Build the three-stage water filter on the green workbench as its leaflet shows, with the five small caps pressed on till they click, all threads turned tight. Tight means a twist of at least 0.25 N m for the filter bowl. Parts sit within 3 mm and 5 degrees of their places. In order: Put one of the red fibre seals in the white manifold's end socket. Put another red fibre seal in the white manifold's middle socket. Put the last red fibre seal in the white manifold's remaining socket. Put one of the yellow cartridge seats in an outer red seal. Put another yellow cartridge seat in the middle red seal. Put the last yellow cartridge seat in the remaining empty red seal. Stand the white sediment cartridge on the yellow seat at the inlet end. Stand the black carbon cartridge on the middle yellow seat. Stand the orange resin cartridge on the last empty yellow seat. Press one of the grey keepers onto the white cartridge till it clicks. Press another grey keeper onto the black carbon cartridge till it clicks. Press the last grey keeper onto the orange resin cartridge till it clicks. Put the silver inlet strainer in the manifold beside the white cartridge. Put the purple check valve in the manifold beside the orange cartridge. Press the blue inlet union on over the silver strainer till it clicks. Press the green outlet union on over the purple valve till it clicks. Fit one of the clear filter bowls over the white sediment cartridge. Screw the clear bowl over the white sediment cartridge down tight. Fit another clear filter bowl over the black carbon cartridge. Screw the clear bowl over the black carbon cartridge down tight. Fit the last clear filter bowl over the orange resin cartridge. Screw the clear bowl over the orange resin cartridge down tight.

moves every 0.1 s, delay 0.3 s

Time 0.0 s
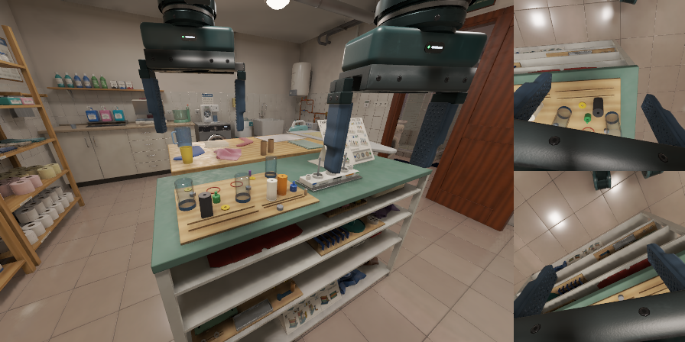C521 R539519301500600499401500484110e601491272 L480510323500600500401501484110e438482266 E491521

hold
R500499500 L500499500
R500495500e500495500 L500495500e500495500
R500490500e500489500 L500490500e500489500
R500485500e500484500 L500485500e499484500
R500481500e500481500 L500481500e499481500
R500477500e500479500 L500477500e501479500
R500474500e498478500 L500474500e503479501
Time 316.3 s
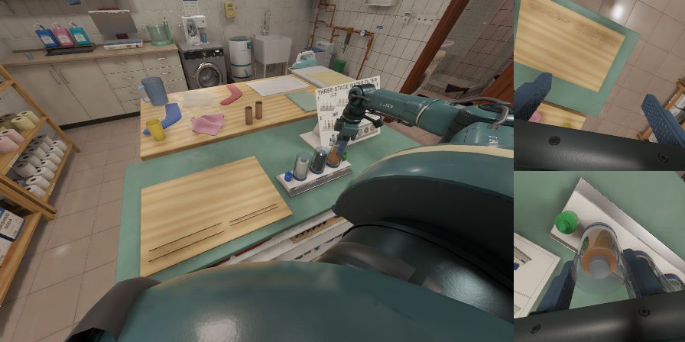C546 R586611391500600500468500405057e603545320 L441502307500600501418501443110e427474238 E466546

hold
hold
R500498500500502501511
hold
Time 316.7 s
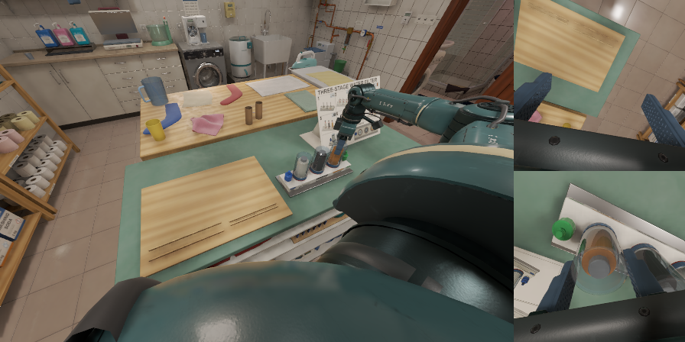C546 R586611391501600499453499412057e603545320 L441502307500600501418500443110e427474238 E466546

hold
hold
R500499501
R500491501
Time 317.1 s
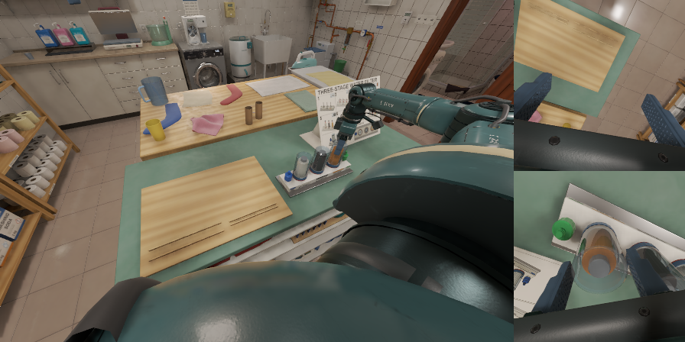C546 R586611390500600499452499412068e603545320 L441502307500600501418500443110e428474238 E466546

R500481500
R500467500
R500457500
R501453500
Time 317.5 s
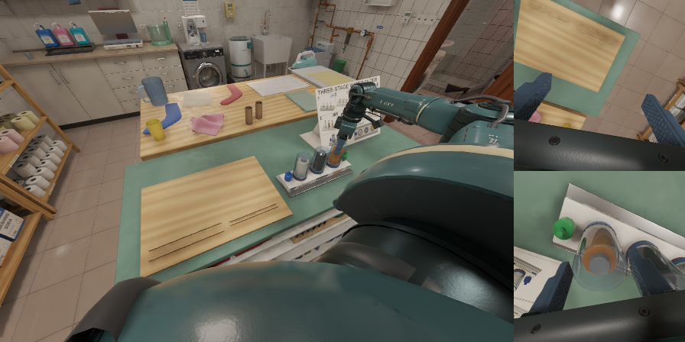C546 R586610391500600499452499413068e603545320 L441502307500600501418500443110e427474238 E466546

R501455500
R500464500
R500476500
R500488501
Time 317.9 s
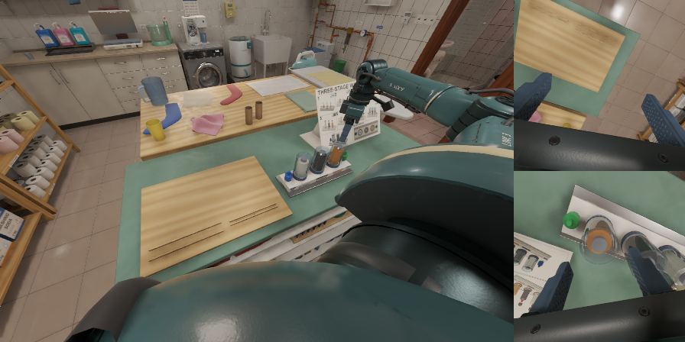C546 R586593391500600499451499413068e604542319 L441502307500600501418500443110e428474238 E466546

hold
R500500500
hold
hold
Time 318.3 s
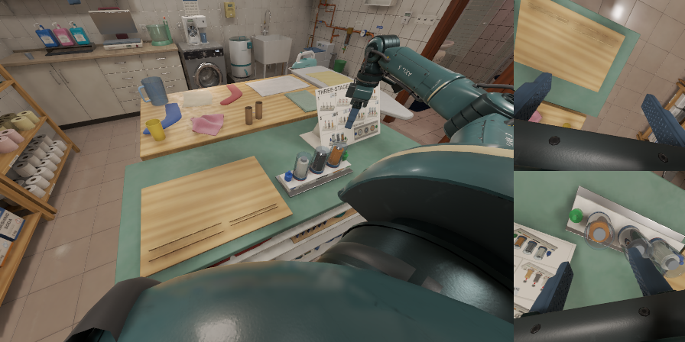C546 R586581391500600499451499413068e603541320 L441502307500600501418500443110e428474238 E466546

hold
hold
hold
hold
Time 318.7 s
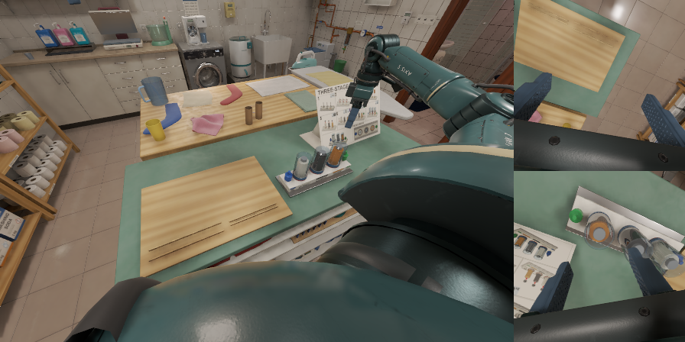C546 R586581391500600499451499413068e603541320 L441502307500600501418501443110e428474238 E466546

hold
hold
hold
hold
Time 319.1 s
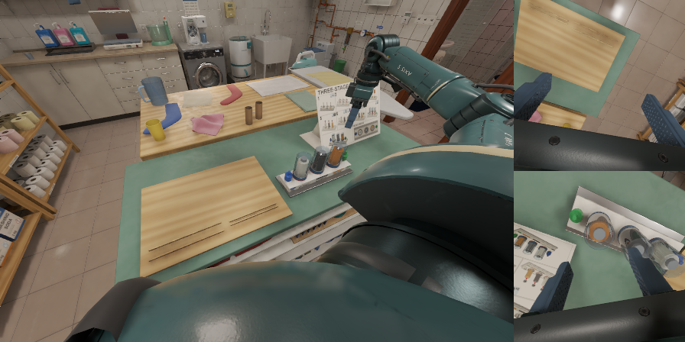C546 R586581391500600499451499413068e603541320 L441502307500600501418500443110e428474238 E466546

done
